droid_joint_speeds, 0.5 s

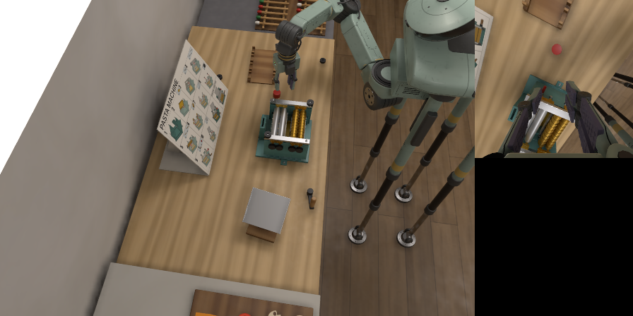R joints 64 110 -62 117 -59 104 126, 588 4 162, -1 0 -100, -90 -44 1, 42. Torso joints 549. Base. Camera 561 1107 1387, 10 -52 -85, -99 -16 -2

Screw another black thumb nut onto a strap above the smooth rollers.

[-0.16, -0.08, -0.27, -0.55, -0.32, 0.03, -1.17, 0.65, 0.000, 0.000, 0.000, 0.000]
